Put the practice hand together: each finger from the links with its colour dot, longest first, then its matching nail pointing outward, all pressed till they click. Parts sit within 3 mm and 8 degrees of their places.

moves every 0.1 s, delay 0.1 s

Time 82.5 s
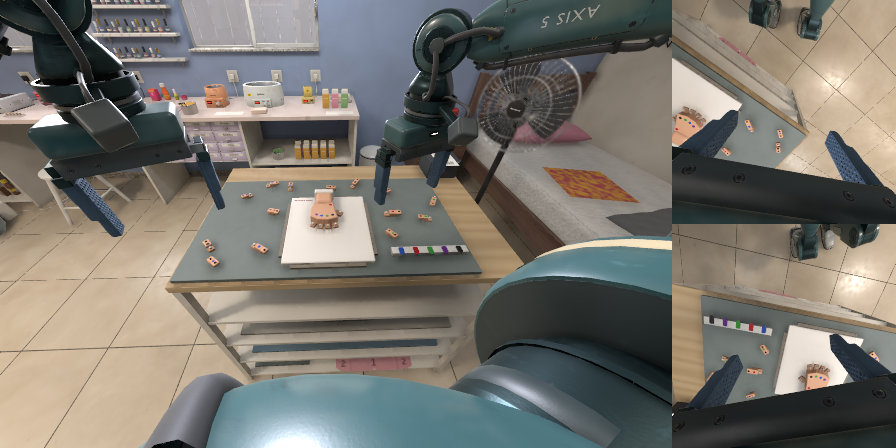C542 R534563338500600499411500455110e597492300 L446551309500600500411500454110e394511257 E474542

hold
R500502500 L500502500
R500507500e500507500 L500507500e500507500
R500514500e500515500 L500514500e500515500
R500521500e500520500 L500521500e500520500
R500525500e500522501 L500525500e499523500
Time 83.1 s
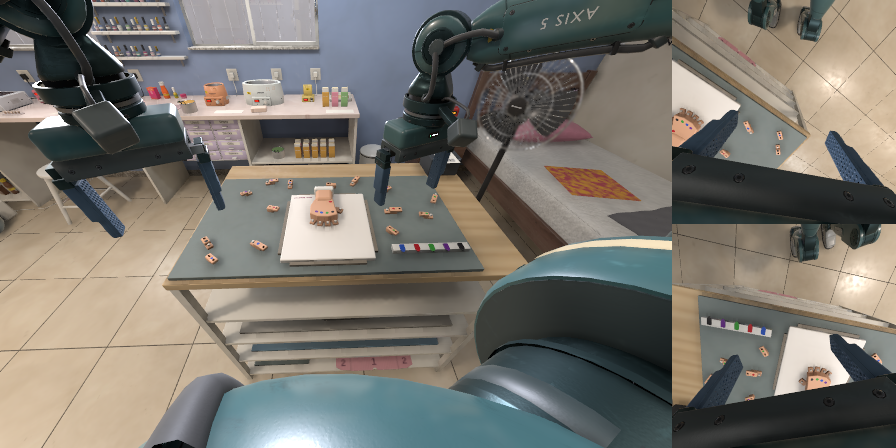C542 R534563338500600499411500455110e596491301 L446551309500600500411500454110e394510257 E474542

R500525500e500522501 L500525500e499523500
R500523500e500522501 L500523500e500522500
R500521500e500521500 L500521500e500521500
R500520500e500521500 L500520500e500520500
R500520500e500520500 L500520500e500521500
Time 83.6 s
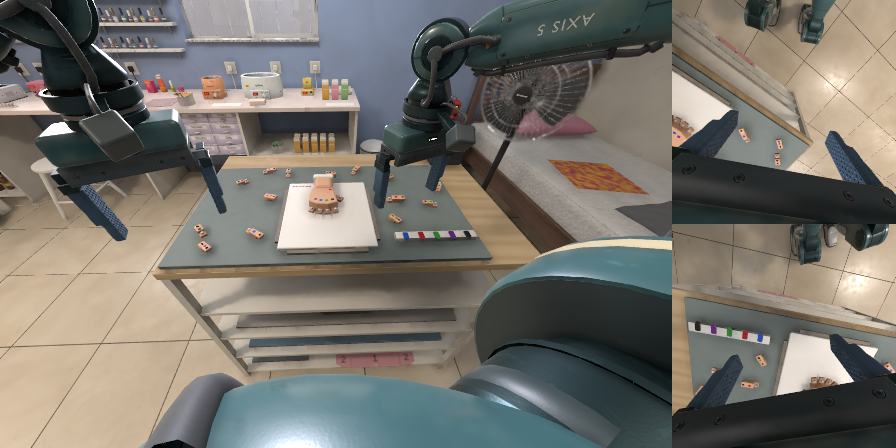C542 R534564338500600499411500455110e596492301 L446553309500600500411500454110e394510257 E474542

R500520500e500520500 L500520500e500520500
R500520500e500520500 L500520500e500520500
R500519500e500520500 L500519500e500520500
R500519500e500520500 L500519500e500520500
R500518500e500520499 L500518500e501519500
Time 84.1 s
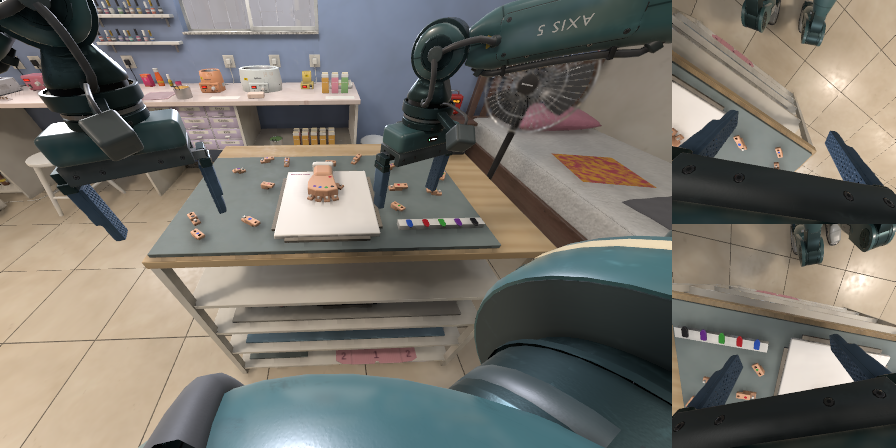C542 R534564338500600499411500455110e597492301 L446553309500600500411500454110e394511257 E474542

R500514500e500519498 L500514500e502517499
R500507500e500511498 L500507500e501510500
hold
hold
hold
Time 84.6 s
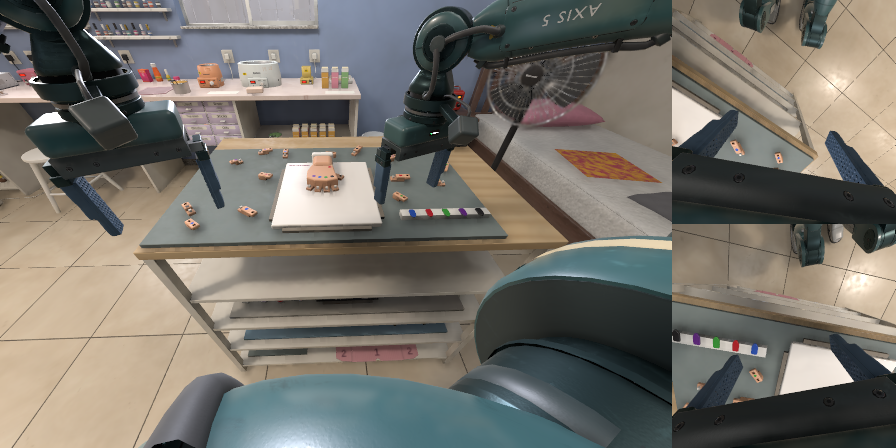C542 R534562338500600499411500455110e597492300 L446551309500600500411500454110e394511257 E474542

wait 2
R500500500
R502499501500502500500
R504498503501505501500
R506498505501508501500
R508497507501511502500
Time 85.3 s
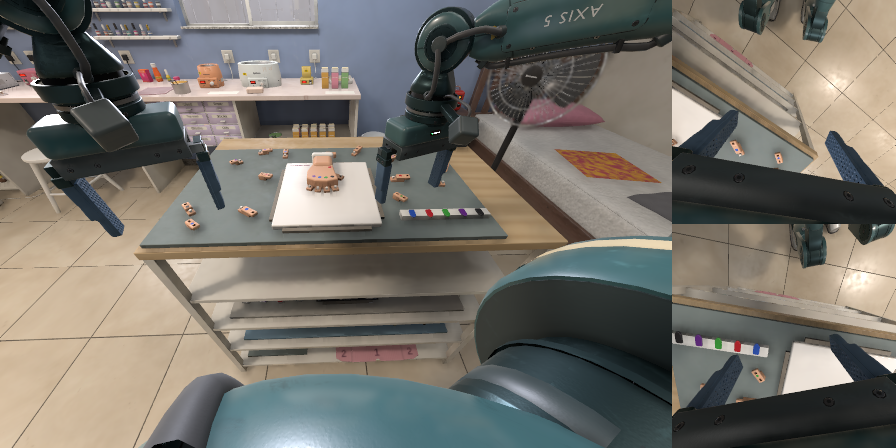C542 R535562339500600500409499458110e597493300 L446551309500600500411500454110e394511257 E474542

R510495509501515502500
R512494510501518503500
R514495511501520503500
R517495512501523504500
R519494513501526505500e515511491
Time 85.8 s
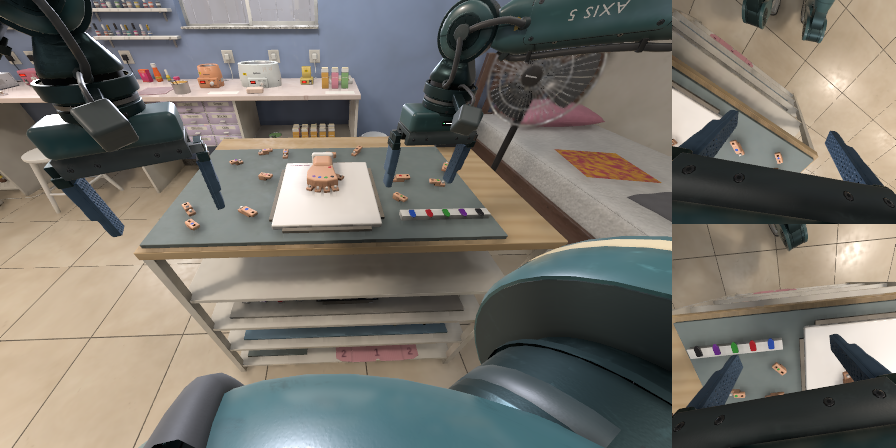C542 R540560343495600502401496486110e602495297 L446551309500600500411500454110e394511257 E474542

R521495513500528505500e516513491
R523496513500530506500e515513491
R524497513499532507500e515514490
R525498513498534508500e514516491
R525500513496536508500e514518492
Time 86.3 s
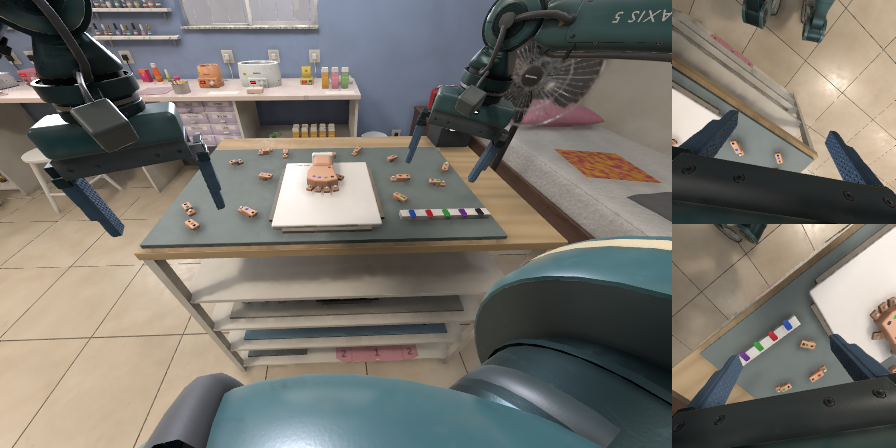C542 R552557351487599507409485540110e610502292 L446551309500600500411500454110e394511257 E474542

R525502512495537509500e513519494
R524505512494537509500e513521495
R523508511492538510500e512523496
R522511511491539511500e511525497
R519513511489540511500e509526500
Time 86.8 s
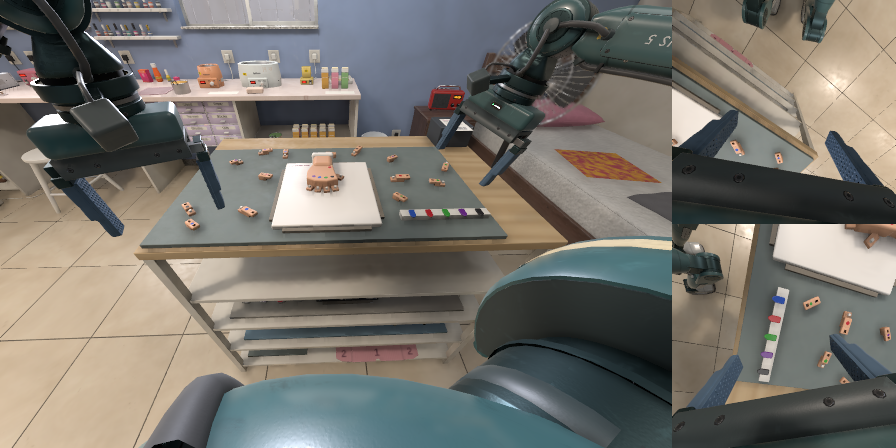C542 R565559357476597509460481590110e617513288 L446551309500600500411500454110e394511257 E474542

R516515511487539510500e506526504
R512517511486538510500e504525505
R508518511485538510500e502527508
R504518512484537509500e500526510
R500519512483536508500e498524513
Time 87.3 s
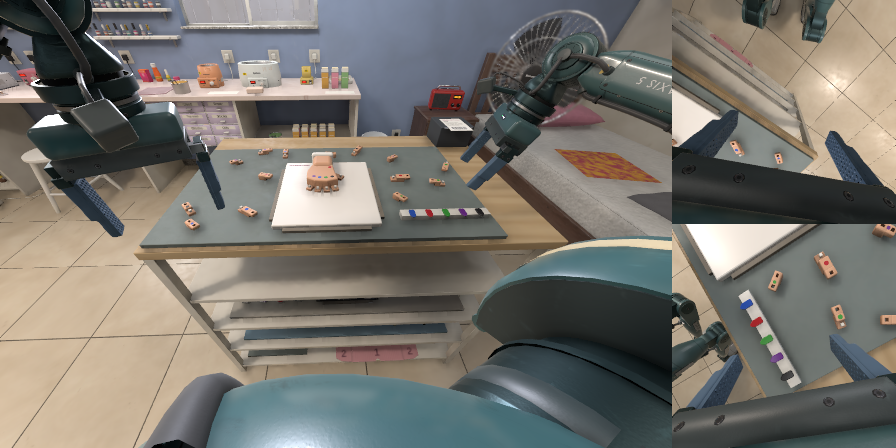C542 R572567364464593508532504595110e620527290 L446551309500600500411500454110e394511257 E474542

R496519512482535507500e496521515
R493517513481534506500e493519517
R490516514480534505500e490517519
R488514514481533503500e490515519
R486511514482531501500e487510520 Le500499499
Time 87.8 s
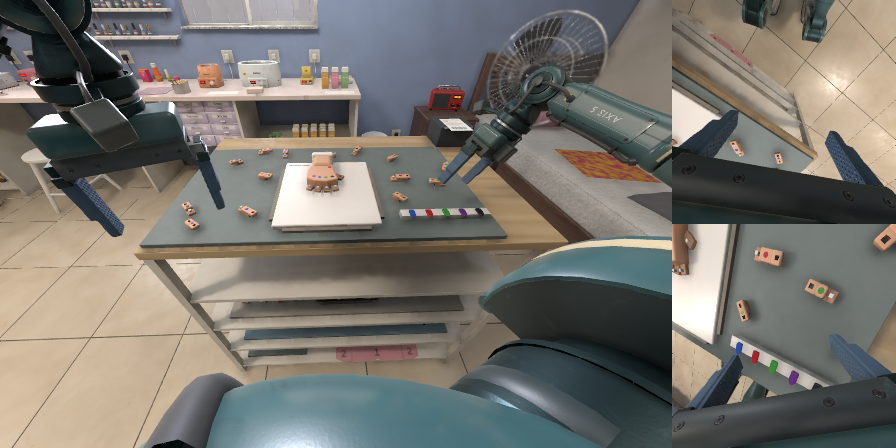C542 R569577371456590503579537548110e617539298 L446551309500600500411500454110e394511257 E474542

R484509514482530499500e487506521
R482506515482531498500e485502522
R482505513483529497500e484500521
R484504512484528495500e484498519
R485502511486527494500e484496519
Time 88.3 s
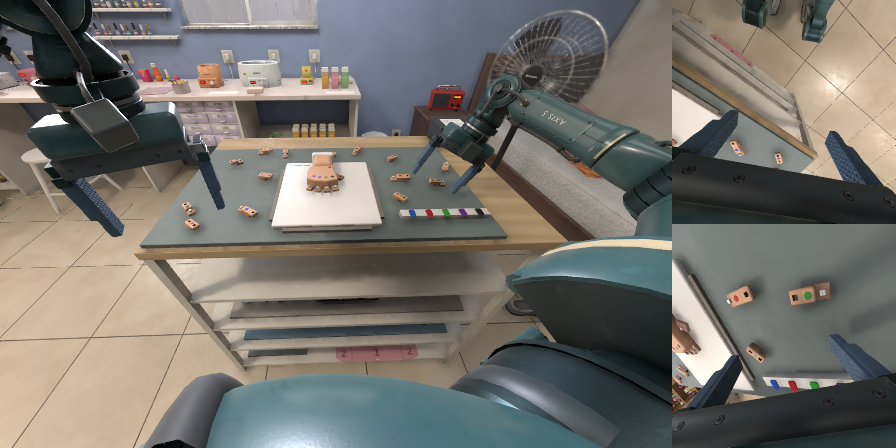C542 R560581378459591497590540485110e609542310 L446551309500600500411500454110e394510256 E474542

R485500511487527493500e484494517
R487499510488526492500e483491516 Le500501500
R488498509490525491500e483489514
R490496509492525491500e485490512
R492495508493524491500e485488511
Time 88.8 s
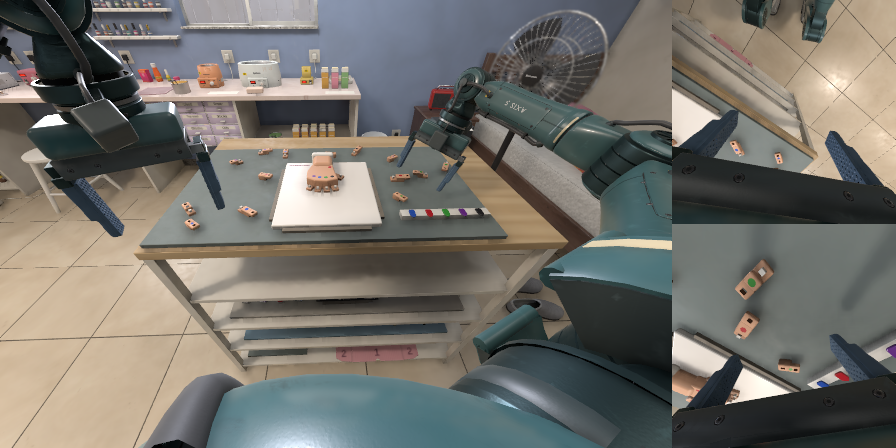C542 R553581384470595493574519435110e600538319 L446551309500600500411500454110e394511256 E474542

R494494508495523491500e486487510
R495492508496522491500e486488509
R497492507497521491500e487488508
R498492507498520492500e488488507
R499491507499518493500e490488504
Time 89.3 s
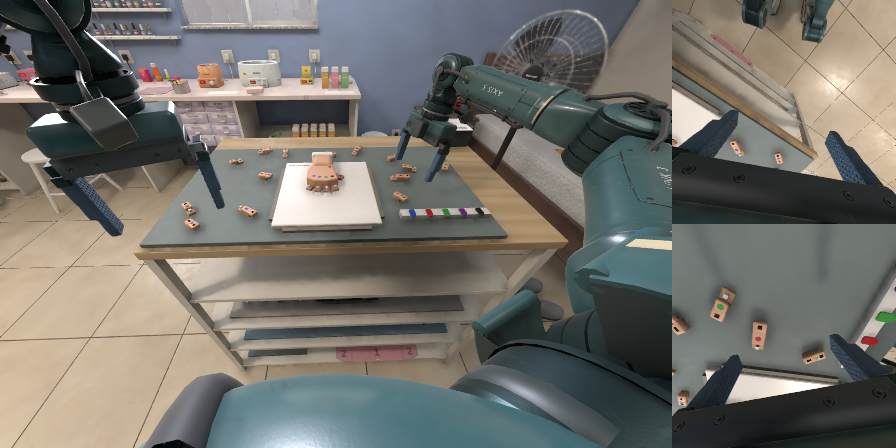C542 R550577388484599494542502409110e592531324 L446551309500600500411500454110e394510256 E474542

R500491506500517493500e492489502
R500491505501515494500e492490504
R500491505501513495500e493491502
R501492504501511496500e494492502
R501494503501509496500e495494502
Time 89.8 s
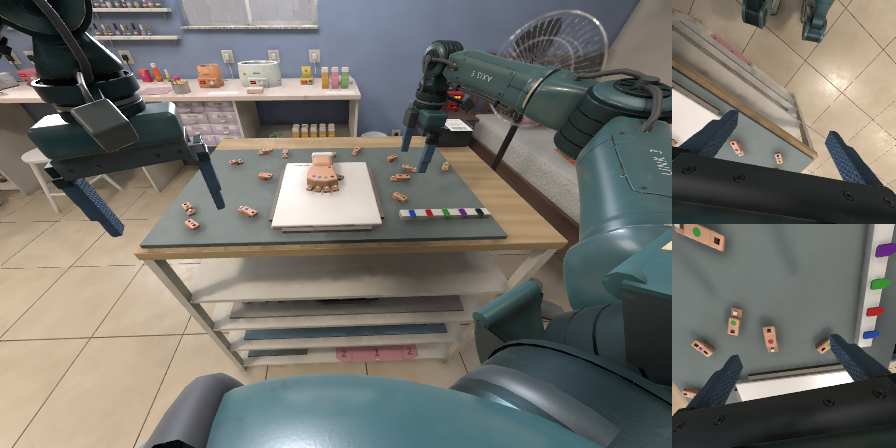C542 R550572391495600498512499401110e587525326 L446551309500600500411500454110e394511257 E474542

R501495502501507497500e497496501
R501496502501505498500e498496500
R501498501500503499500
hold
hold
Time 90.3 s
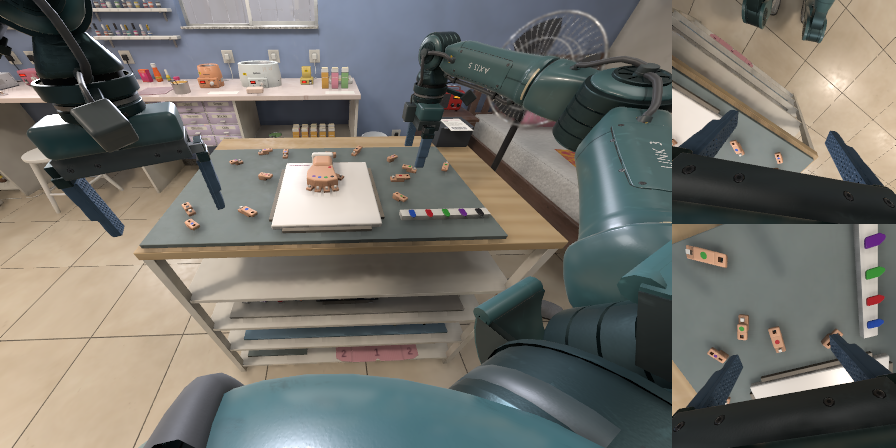C542 R550570393500600500500500400110e586523326 L446551309500600500411500454110e394511257 E474542

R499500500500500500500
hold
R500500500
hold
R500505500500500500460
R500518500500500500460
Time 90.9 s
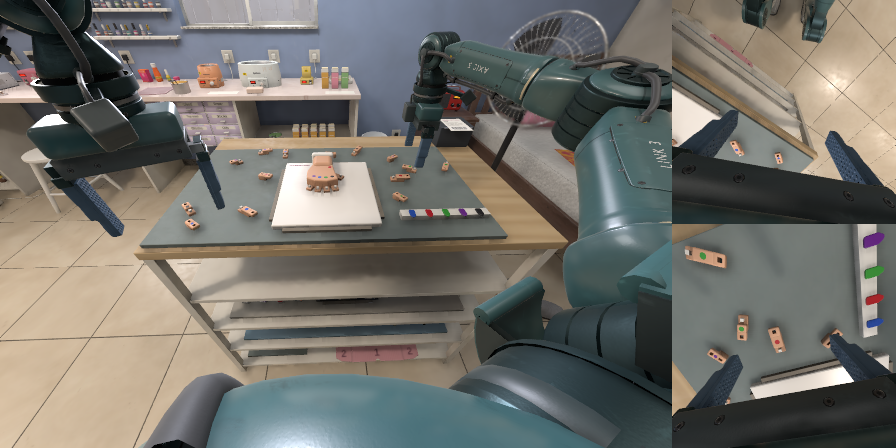C542 R550570393500600500500500400110e585523326 L446551309500600500411500454110e394511256 E474542

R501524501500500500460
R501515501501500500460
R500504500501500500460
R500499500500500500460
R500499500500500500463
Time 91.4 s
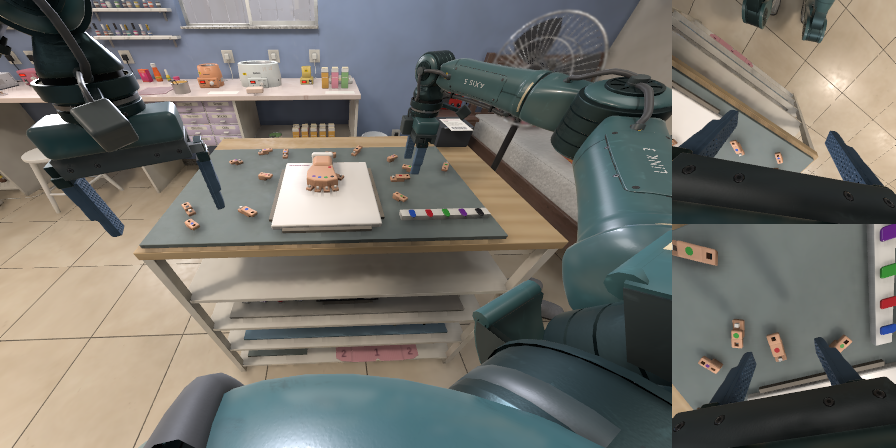C542 R550577393500600501500501400070e587526326 L446551309500600500411500454110e394511256 E474542

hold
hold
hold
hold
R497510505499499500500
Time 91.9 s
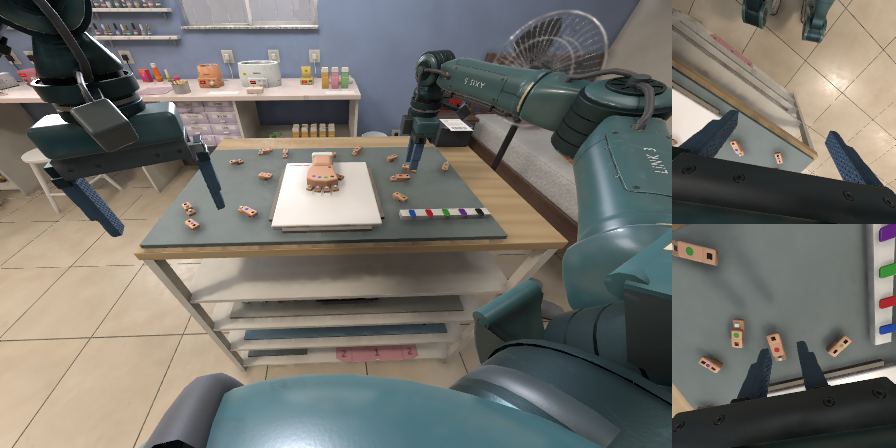C542 R550577393500600501500501400033e587526326 L446551309500600500411500454110e394511256 E474542

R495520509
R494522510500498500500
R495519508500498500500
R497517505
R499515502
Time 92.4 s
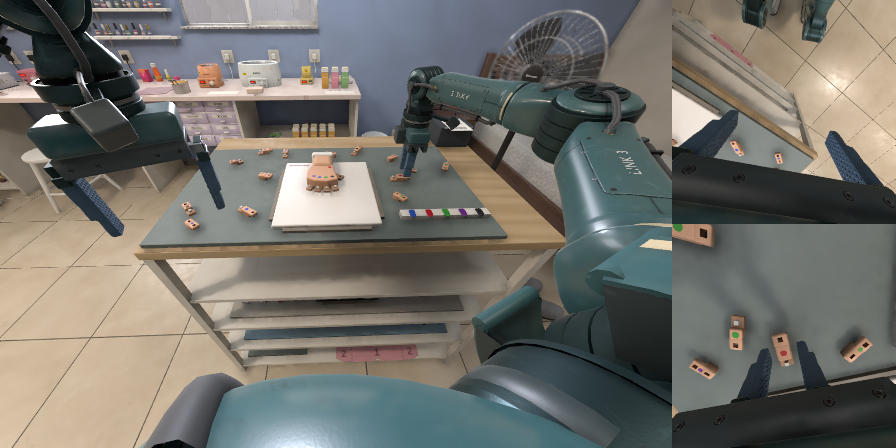C542 R548585396500600500502500400033e582529329 L446551309500600500411500454110e394511257 E474542

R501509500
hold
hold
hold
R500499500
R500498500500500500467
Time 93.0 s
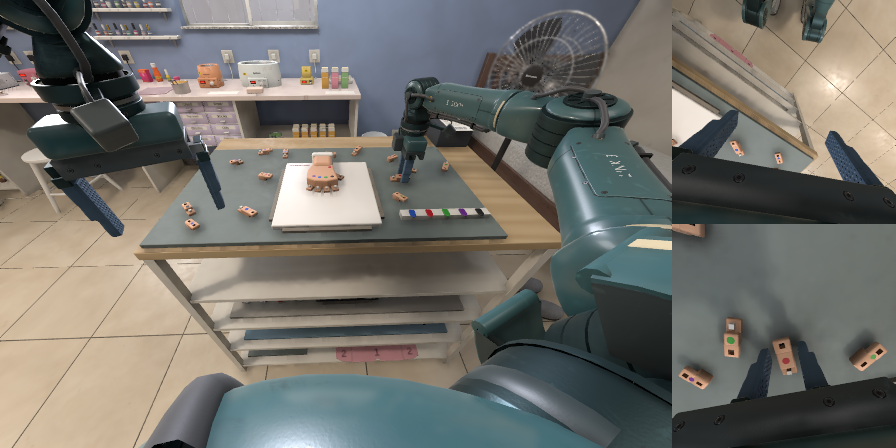C542 R548590397500600499502499400033e581530330 L446551309500600500411500454110e394511256 E474542

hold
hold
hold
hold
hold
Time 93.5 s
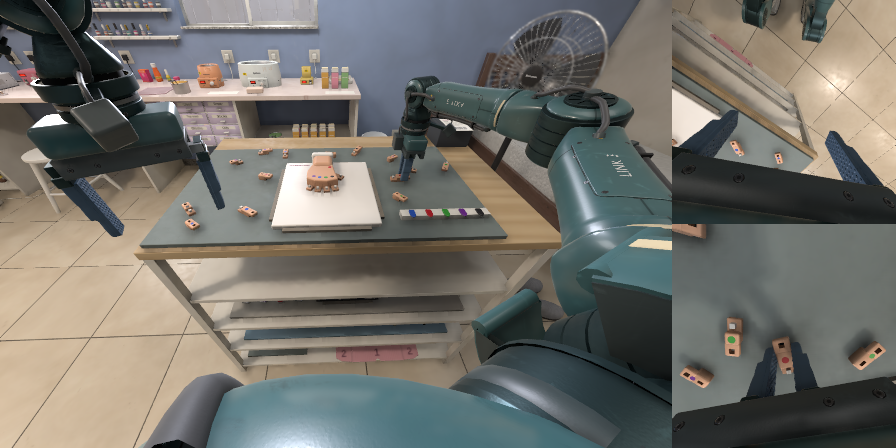C542 R548589397500600499502499400019e581530330 L446551309500600500411500454110e394511256 E474542

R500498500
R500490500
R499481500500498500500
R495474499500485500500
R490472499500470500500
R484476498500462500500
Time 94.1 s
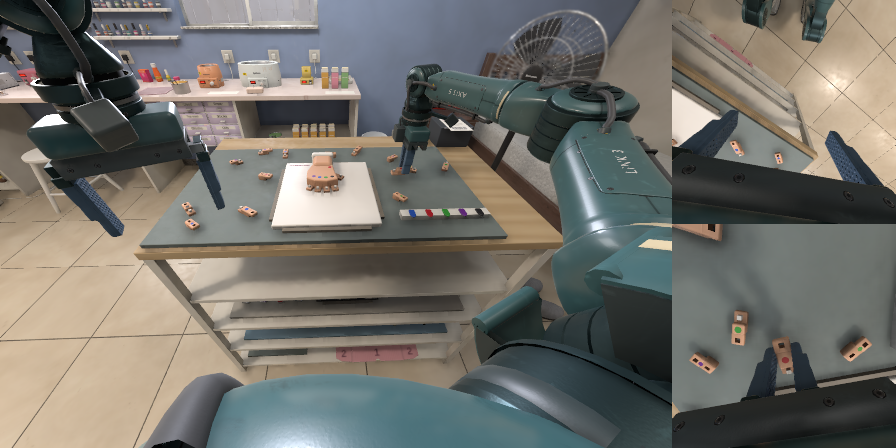C542 R547582397500600500512500401019e581528329 L446551309500600500411500454110e394511256 E474542

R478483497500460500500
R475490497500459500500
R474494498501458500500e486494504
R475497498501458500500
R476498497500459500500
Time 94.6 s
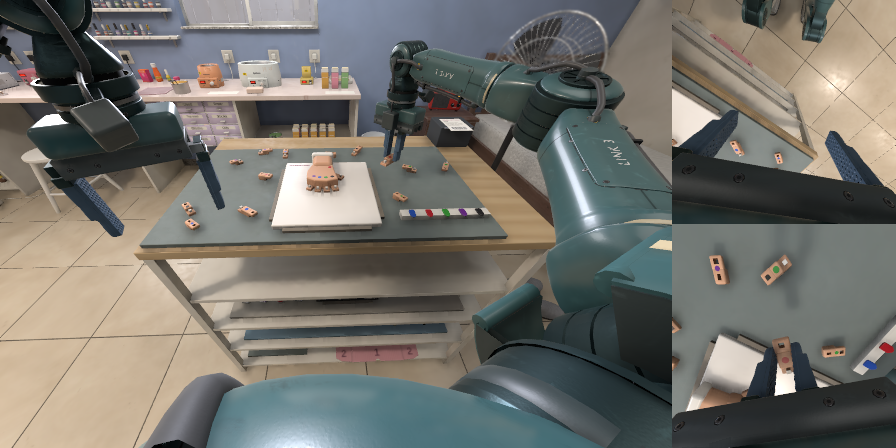C542 R536573395501600500576499435019e574524331 L446551309500600500411500454110e394511256 E474542

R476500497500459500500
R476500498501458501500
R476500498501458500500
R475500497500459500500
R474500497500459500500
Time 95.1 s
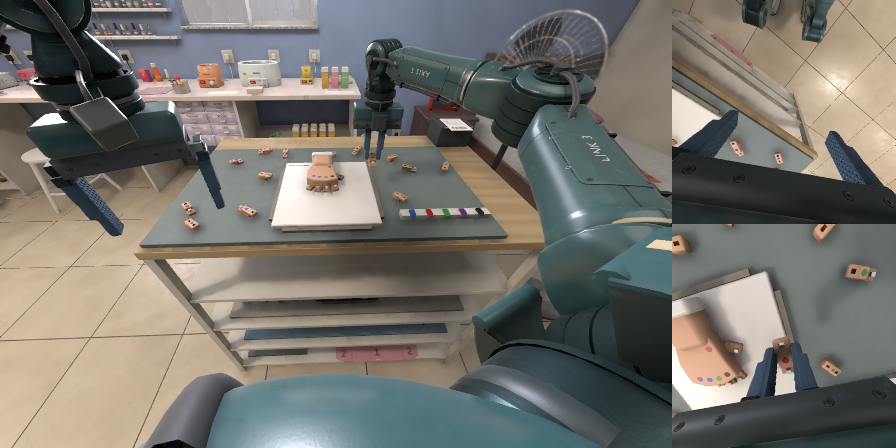C542 R522573394500600500600499508019e567524333 L446551309500600500411500454110e394510256 E474542

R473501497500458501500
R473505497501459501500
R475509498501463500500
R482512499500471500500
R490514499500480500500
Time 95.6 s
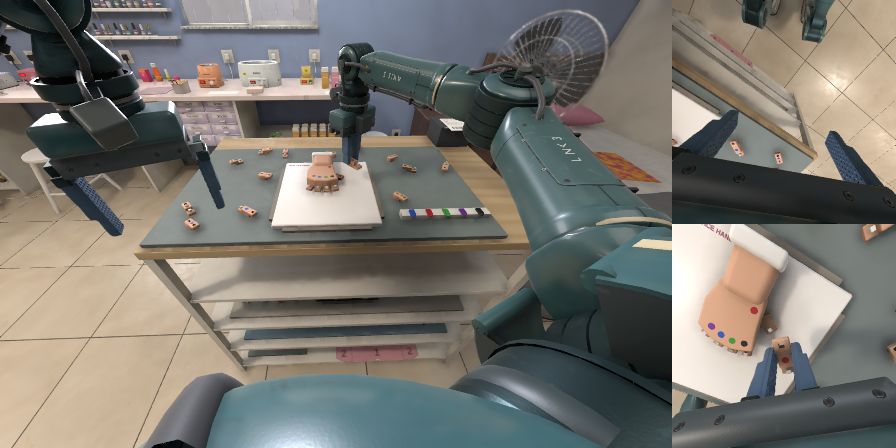C542 R508575392500600501567500574019e558525335 L446551309500600500411500454110e394510257 E474542

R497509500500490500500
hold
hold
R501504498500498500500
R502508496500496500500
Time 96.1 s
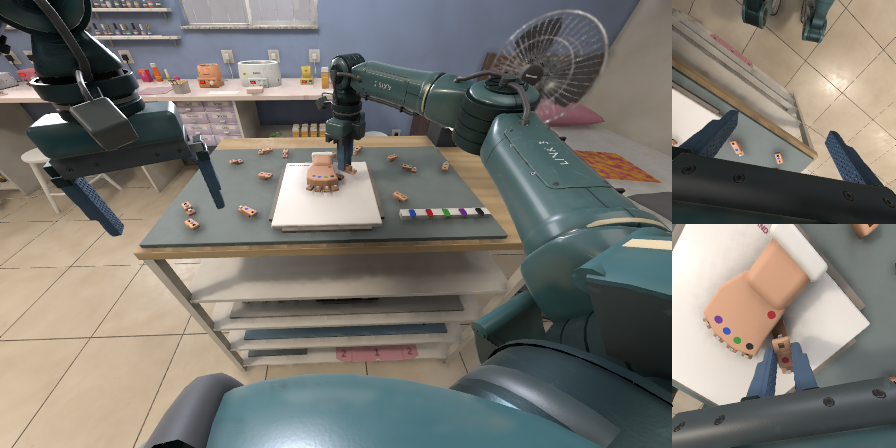C542 R506579392500600500552500586019e556527336 L446551309500600500411500454110e394510257 E474542

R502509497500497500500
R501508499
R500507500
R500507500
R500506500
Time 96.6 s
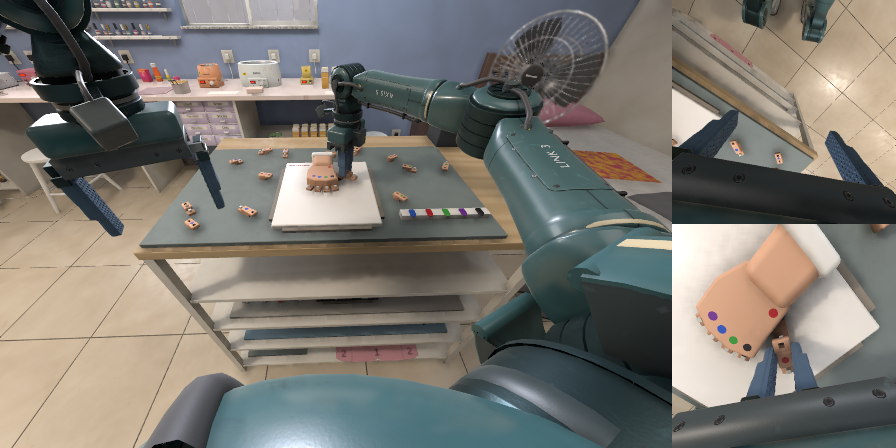C542 R506583391500600500548500588019e558529336 L446551309500600500411500454110e394510256 E474542

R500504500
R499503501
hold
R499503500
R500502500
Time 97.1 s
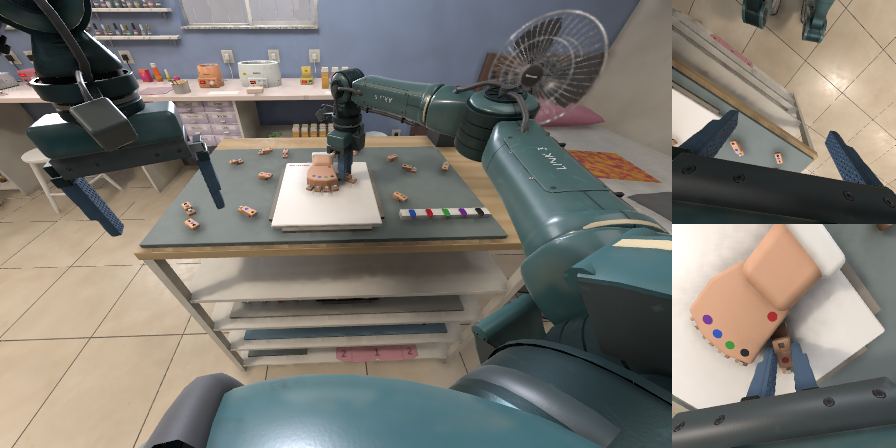C542 R506585391500600500548500588019e557530336 L446551309500600500411500454110e394510256 E474542

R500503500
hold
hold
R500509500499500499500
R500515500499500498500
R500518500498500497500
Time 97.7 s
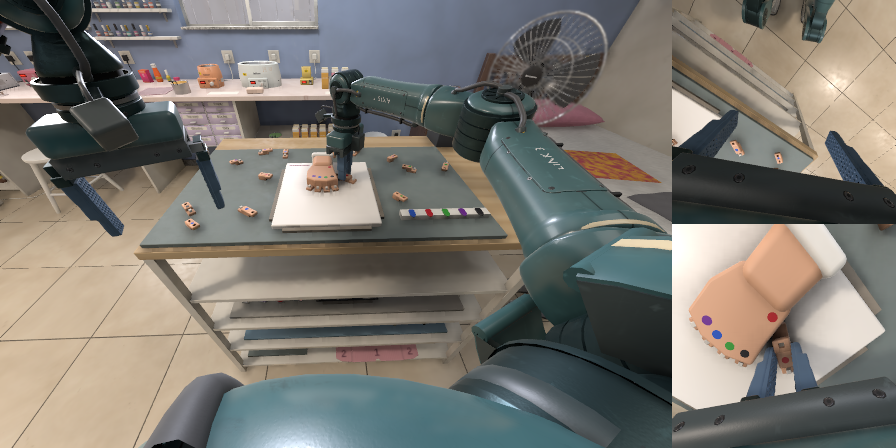C542 R506585392501600500548500588019e557530336 L446551309500600500411500454110e394511257 E474542

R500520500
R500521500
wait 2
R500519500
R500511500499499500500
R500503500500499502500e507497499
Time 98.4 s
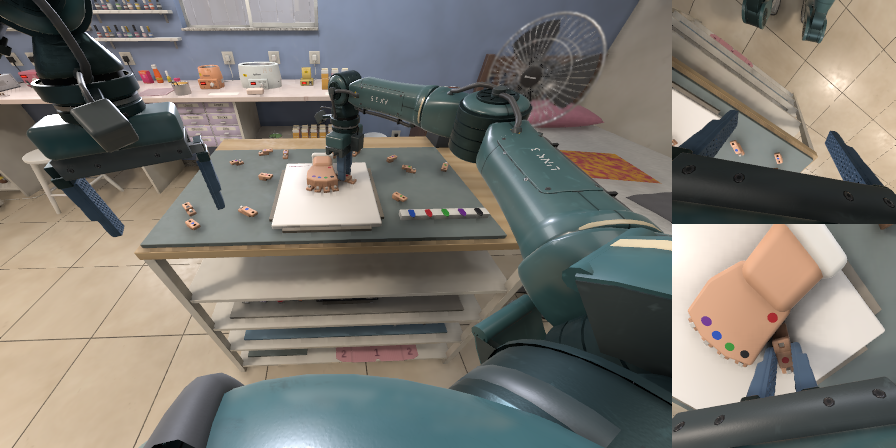C542 R506585392502600500548499588019e555531337 L446551309500600500411500454110e394511257 E474542

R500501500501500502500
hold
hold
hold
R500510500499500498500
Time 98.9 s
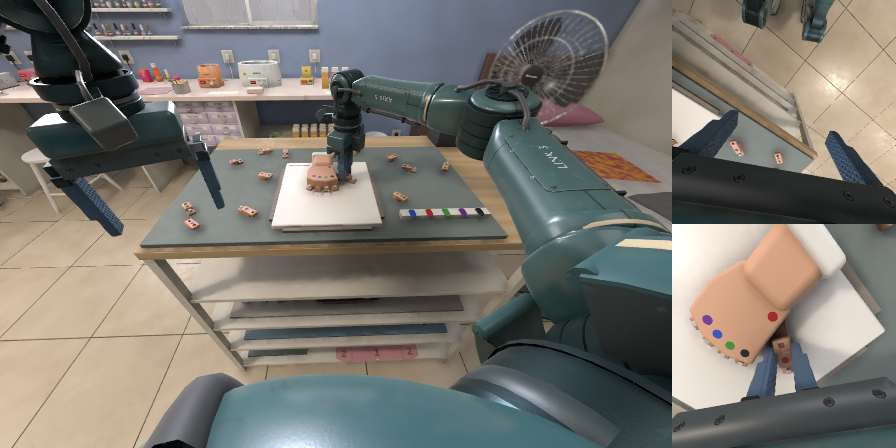C542 R506585391500600501548499588019e558530336 L446551309500600500411500454110e394511257 E474542

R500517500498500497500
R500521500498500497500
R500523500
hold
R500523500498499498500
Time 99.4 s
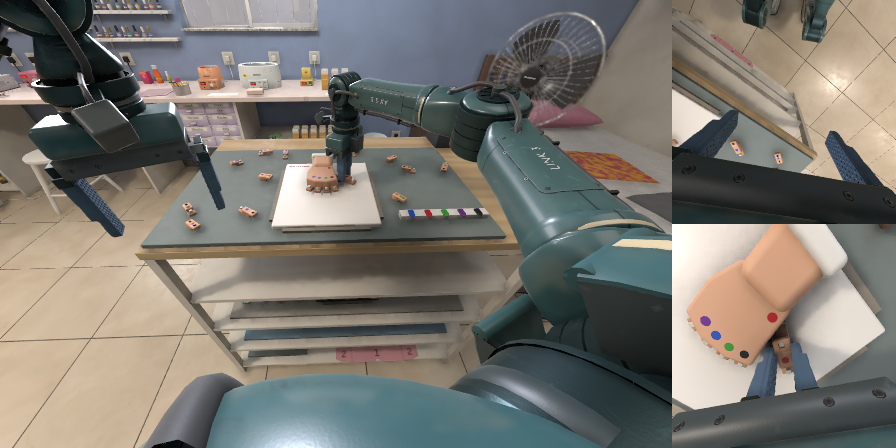C542 R506586392502600500548499587019e555530337 L446551309500600500411500454110e394511257 E474542

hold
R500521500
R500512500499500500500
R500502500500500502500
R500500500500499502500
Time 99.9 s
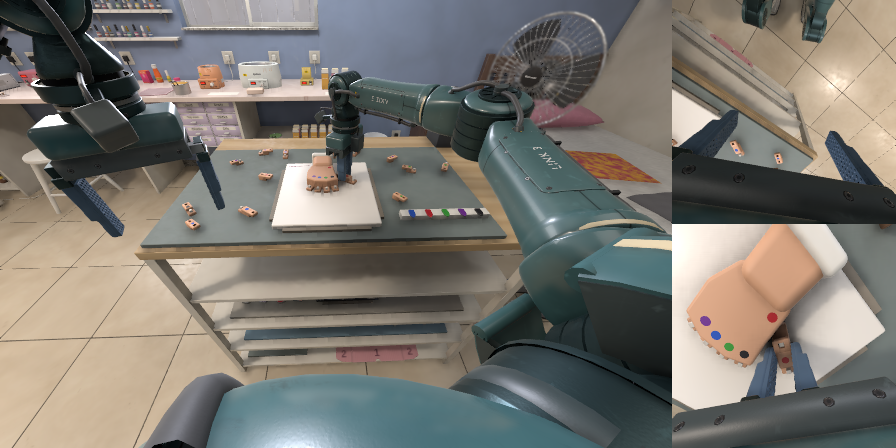C542 R506586391502600500548499587019e556530336 L446551309500600500411500454110e394511257 E474542

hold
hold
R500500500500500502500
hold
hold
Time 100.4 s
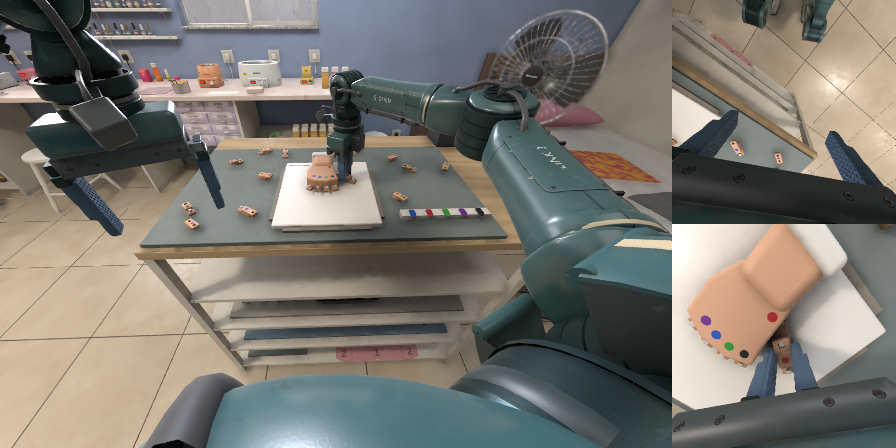C542 R506586391501600500548500588019e557530336 L446551309500600500411500454110e394510256 E474542

R500500500500500501510
R500500500500500501507
hold
hold
R500498500
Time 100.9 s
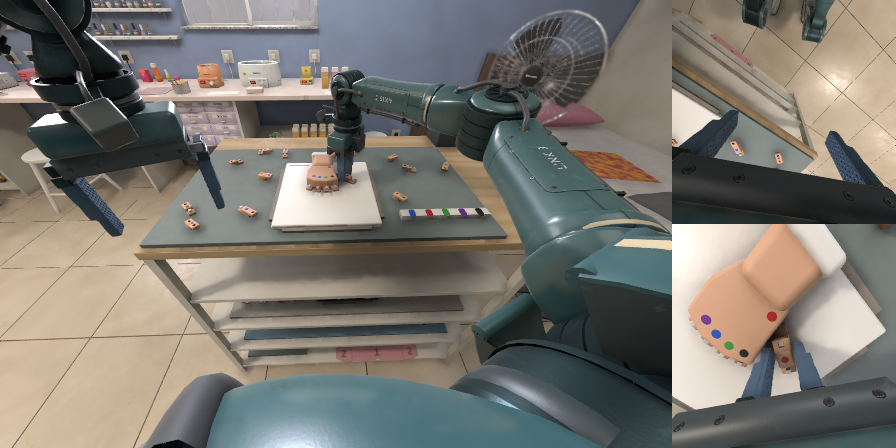C542 R506586391500600500548500588026e558530336 L446551309500600500411500454110e394510256 E474542

R500488500
R500477500
R499473500
R499473500500500500504
R500476499
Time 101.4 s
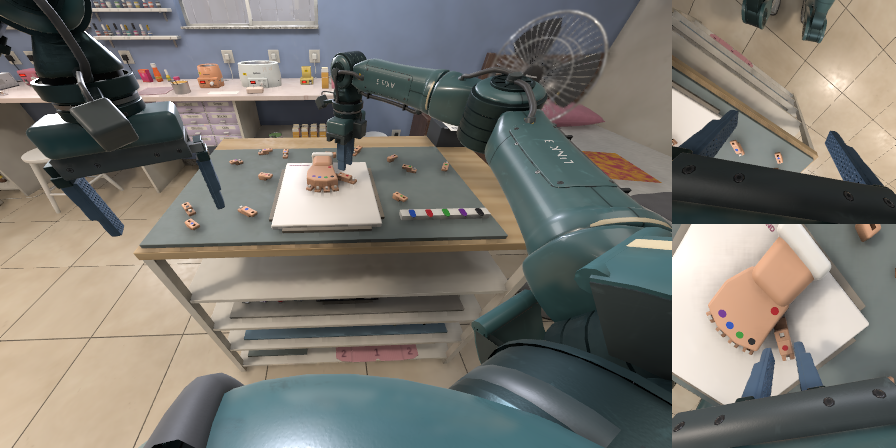C542 R506576391500600500548500588027e557527335 L446551309500600500411500454110e394511257 E474542

R500479499
R500488500
R500496500
hold
hold
B503499504
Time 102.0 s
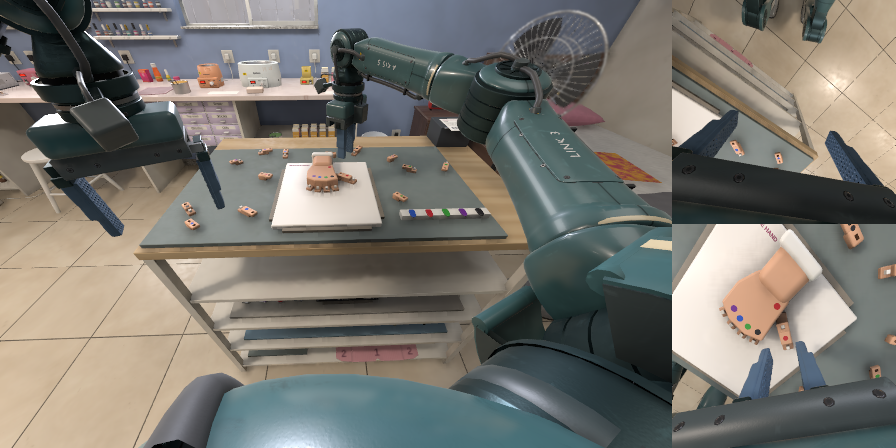C542 R506569391500600500548500588030e556523335 L446551309500600500411500454110e394511256 E474542

B512494517
B523489535
B534484550
B541482560
B543481563
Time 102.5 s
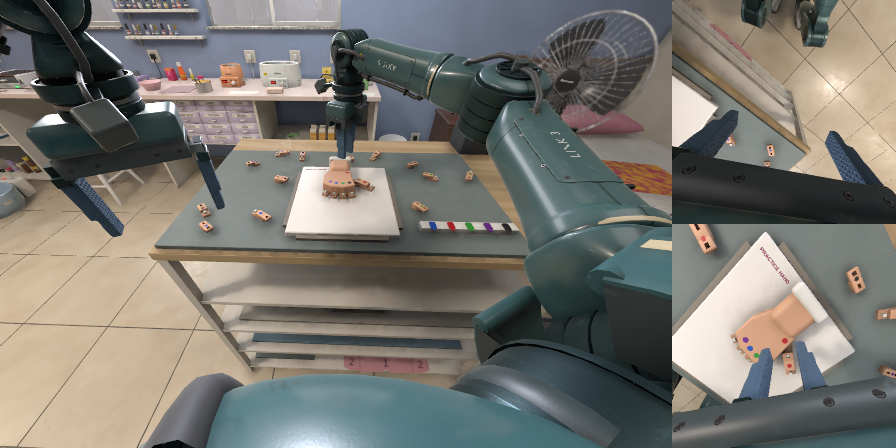C542 R506569391500600500548500588030e556523335 L446551309500600500411500454110e394511257 E474542

B541482559
B534485549
B523490534
B510495516
hold
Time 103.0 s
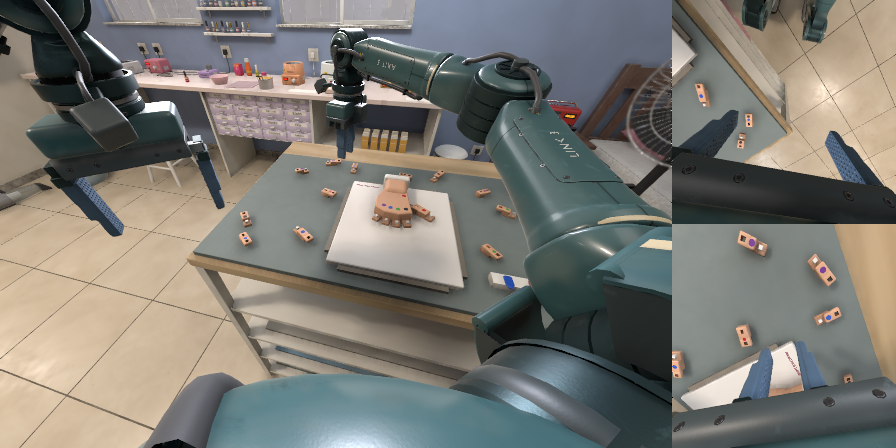C542 R506569391500600500548500588030e556523334 L446551309501600499411500454110e394510256 E474542

hold
hold
hold
hold
R517502501500509500500
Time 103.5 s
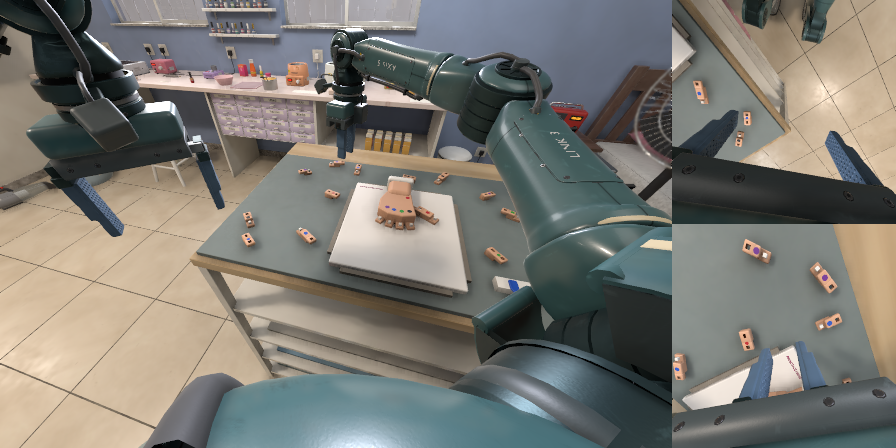C542 R506569391500600500548500588030e556523335 L446551309500600500411500454110e394511256 E474542

R535503503500519500500
R549505505500529500500
R555505505500537500500
R556505504499542500500
R554505504499543500500
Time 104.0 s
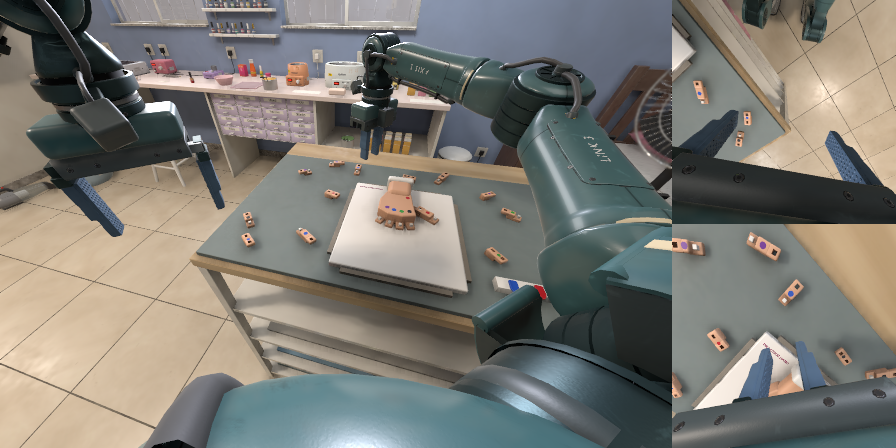C542 R525571393500600501579500561030e570524333 L446551309500600500411500454110e394511256 E474542

R553506504499544500500
R552506504500544500500
R553505505500544500500
R553506505499543500500
R553509504499541500500
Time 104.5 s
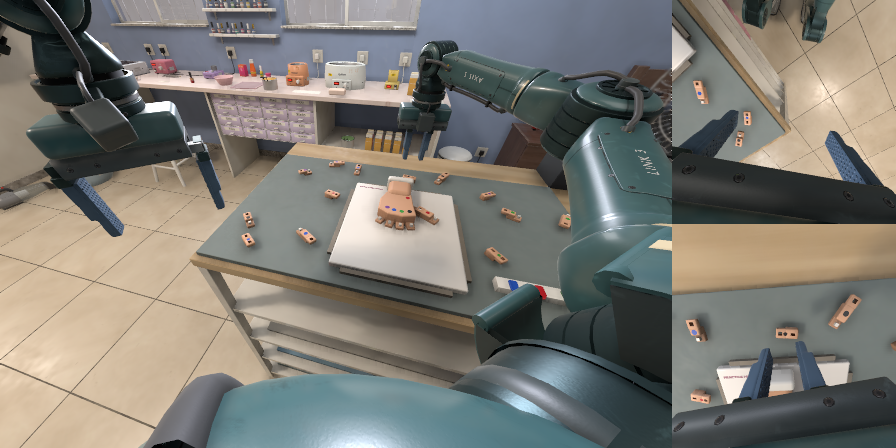C542 R554574396500600501599501483030e586527327 L446551309500600500411500454110e394511256 E474542

R551514504499537499500
R537520503500529499500
R520523502500519500500e506504496
R508515501500509500500e503502497
hold
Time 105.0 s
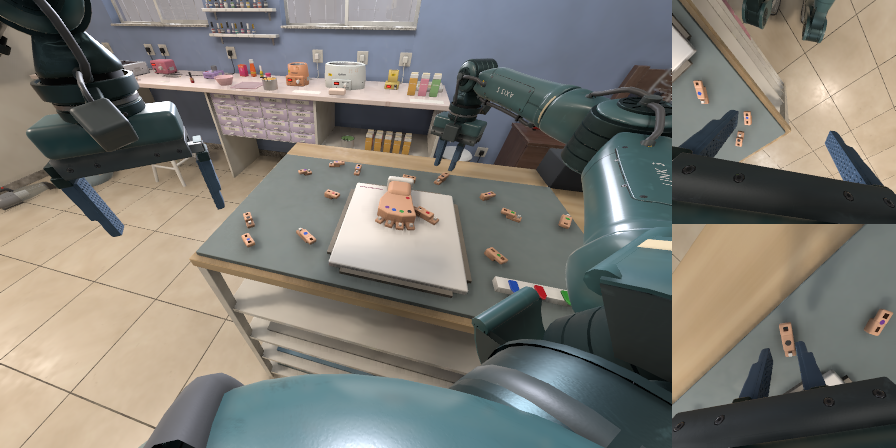C542 R576582397500600500571500430030e592530324 L446551309500600500411500454110e394511256 E474542

hold
hold
R502504500
R504508500
R503512501
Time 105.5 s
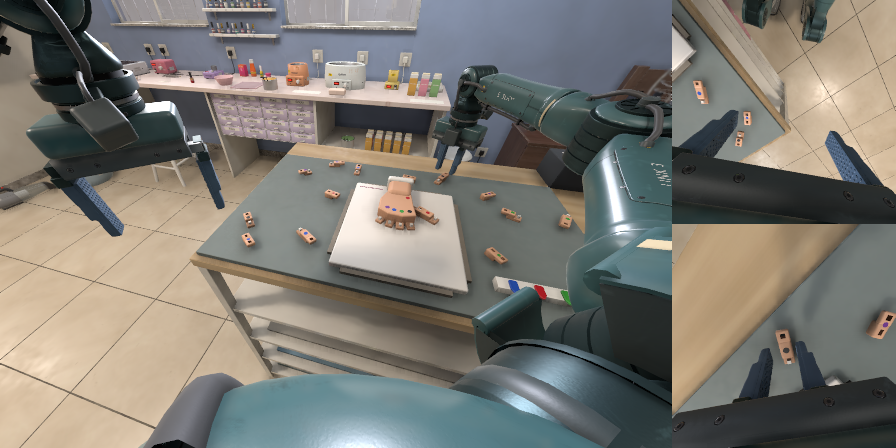C542 R577584398500600500570500429030e592531324 L446551309500600500411500454110e394511257 E474542

R501513501
R500509500
hold
hold
R500500500500500500470
hold
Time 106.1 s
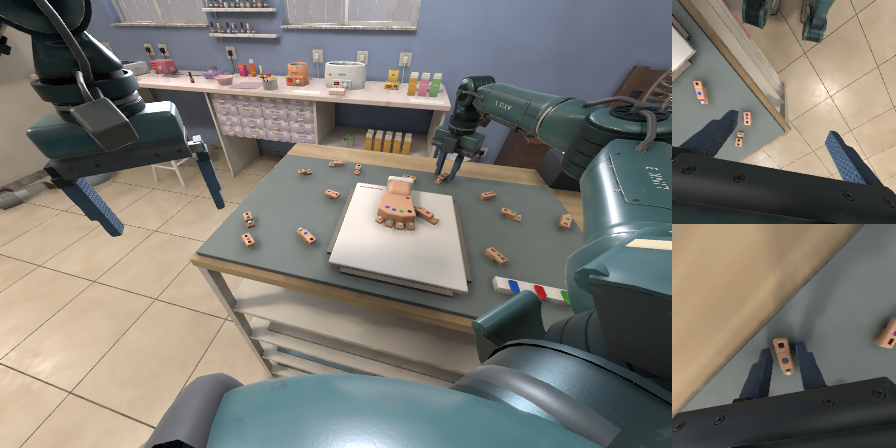C542 R578589398500600500570500429030e593533324 L446551309500600500411500454110e394511257 E474542

hold
hold
hold
hold
R499499500
R499491500
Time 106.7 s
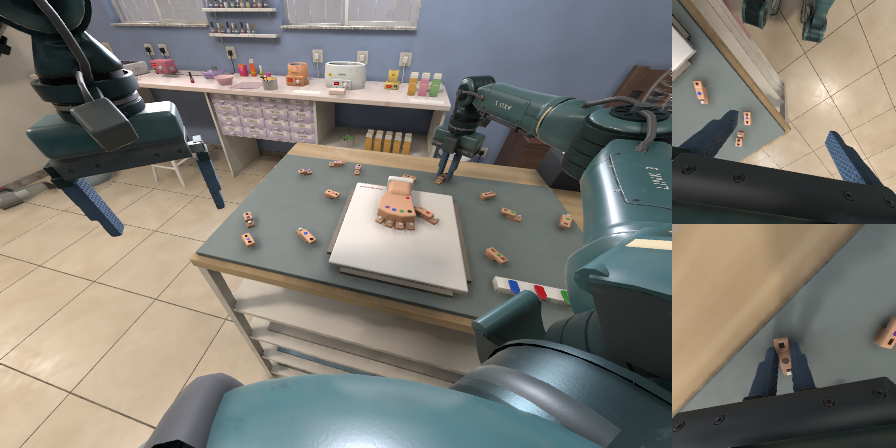C542 R578589398500600500570500429016e593533324 L446551309500600500411500454110e394511256 E474542

R499480499
R496471494500496500500
R491468485500492500500
R481474470500487500500
R473484457500483500500
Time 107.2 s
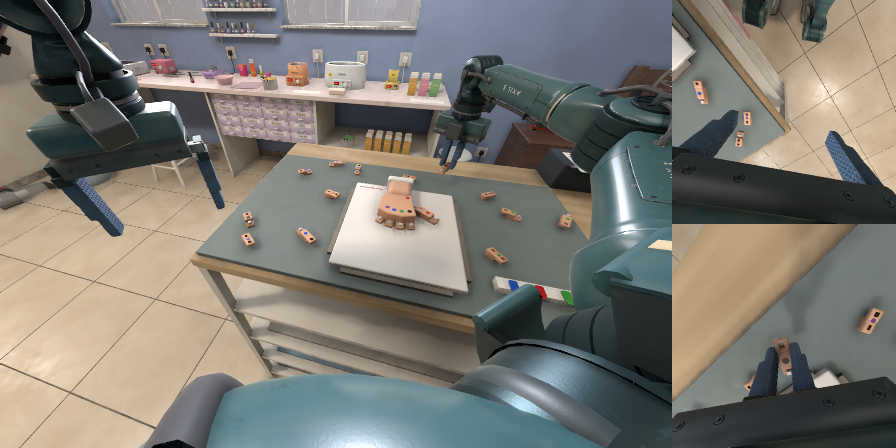C542 R576577395500600500574500433016e595529322 L446551309500600500411500454110e394511256 E474542

R467492450499479500500
R465497446499477500500
R464500445499476500500
R464501445499476501500
R464501444499477501500
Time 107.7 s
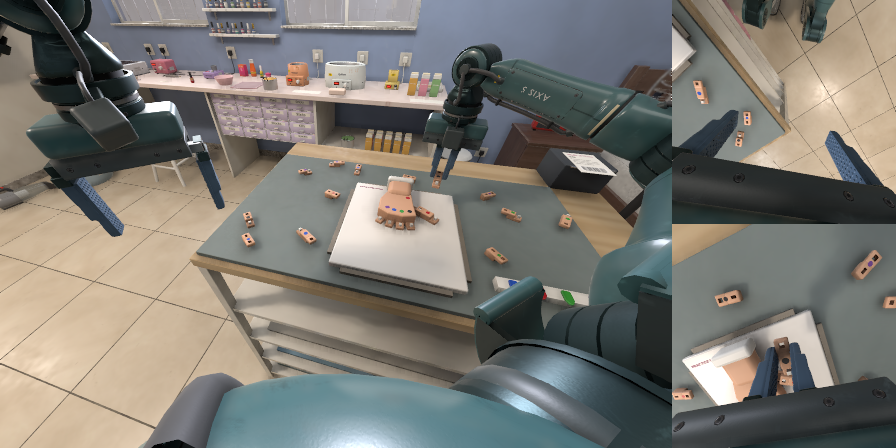C542 R559573368501600501594500466016e607531311 L446551309500600500411500454110e394511257 E474542

R465501445499479500500e505499494
R470504453499483500500e501496498
R476508464499487500500
R484513477498491501500
R491515488499495501500
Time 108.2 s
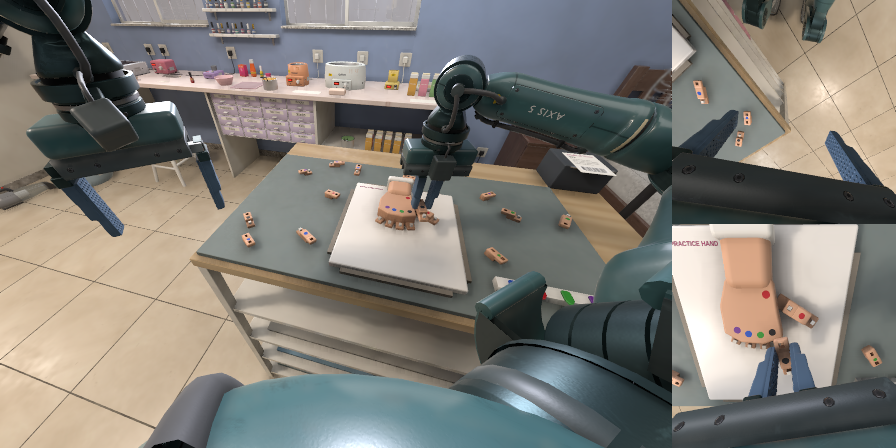C542 R543574342501600501600499500016e610532309 L446551309500600500411500454110e394511257 E474542

R497511495
R499505499500499500500
R500501500
hold
hold
